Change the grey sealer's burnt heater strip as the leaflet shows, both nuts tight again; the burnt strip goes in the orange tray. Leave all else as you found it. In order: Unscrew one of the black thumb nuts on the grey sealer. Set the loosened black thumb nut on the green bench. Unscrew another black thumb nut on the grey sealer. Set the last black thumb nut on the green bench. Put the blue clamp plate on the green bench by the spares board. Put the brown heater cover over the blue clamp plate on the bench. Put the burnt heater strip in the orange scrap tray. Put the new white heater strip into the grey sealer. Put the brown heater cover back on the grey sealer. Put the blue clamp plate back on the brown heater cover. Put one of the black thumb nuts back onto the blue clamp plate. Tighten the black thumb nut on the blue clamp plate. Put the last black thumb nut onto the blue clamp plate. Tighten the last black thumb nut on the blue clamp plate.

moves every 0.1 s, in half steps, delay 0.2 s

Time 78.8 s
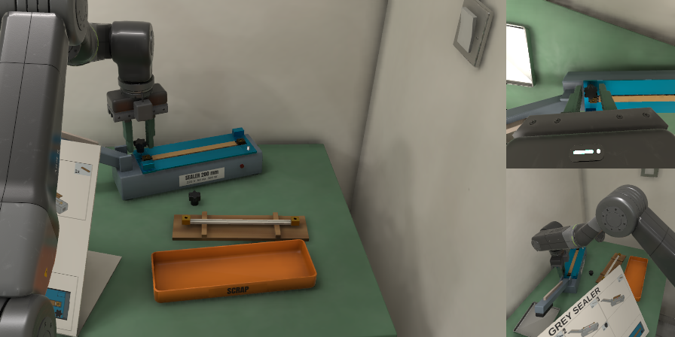C534 R452678526500600500589500545032e437574447

R500498498
hold
hold
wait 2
R500498498500476500500
R500498498500450500500
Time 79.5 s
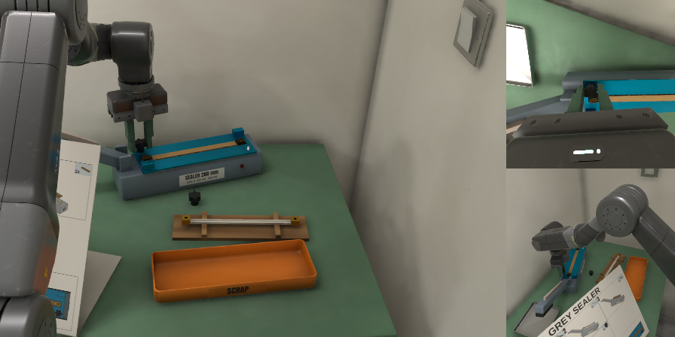C534 R452678526500600500589500545024e437573446

R500498498500424500500
R500498498500402500500
R500498498500394500500
R500498498500394500500
R500498498500394500500
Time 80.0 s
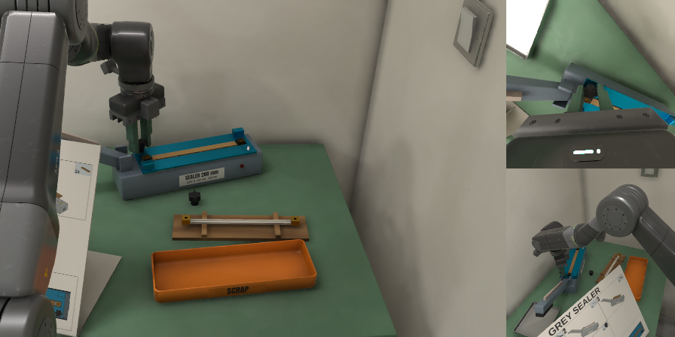C534 R452678526500600500551500586024e437573446

R500498498500394500500
R500498498500394500500
R500498498500392500500
R500498498500392500500
R500498498500394500500
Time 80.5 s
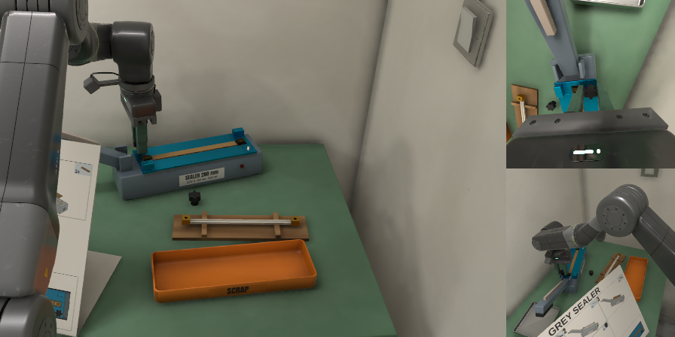C534 R452678526500600500444500583024e437574447

R500498498500394500500
R500498498500392500500
R500498498500392500500
R500498498502394500500
R500498498502394500500
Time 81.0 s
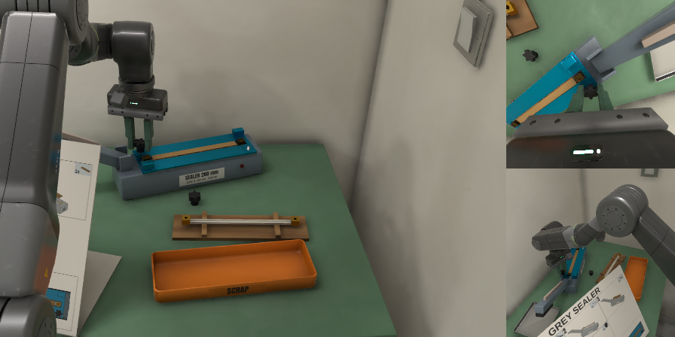C534 R452678526500600500400500494024e437574447

R500498498500392500500
R500498498500392500500
R500498498502394500500
R500498498502394500500
R500498498500394500500
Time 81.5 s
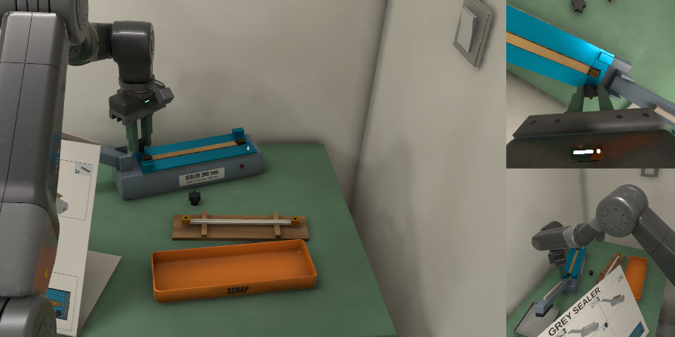C534 R452678526500600500445500416024e437574447

R500498498500394500500
R500500498500392500500
R500498498500392500500
R500498498500398500500
R500498498500416502500
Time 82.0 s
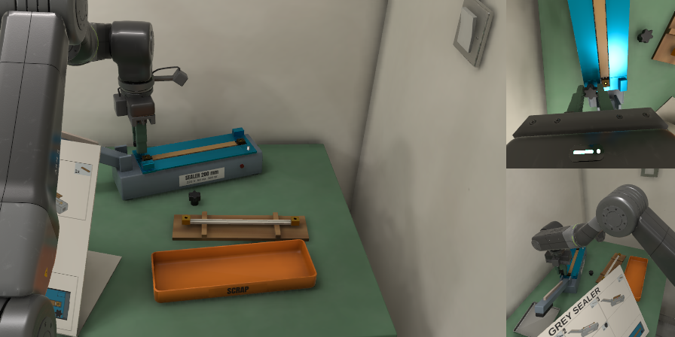C534 R452678526500600500544500410024e437574447

R500498498500440502500
R500498498502468500500
hold
hold
hold
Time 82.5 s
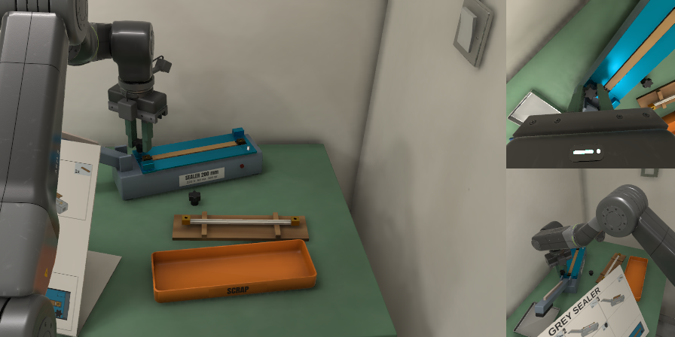C534 R452678526500600500591500458024e437573446

hold
R500494498
R500490498
R500488498
R502488498
R502488498
R502490498
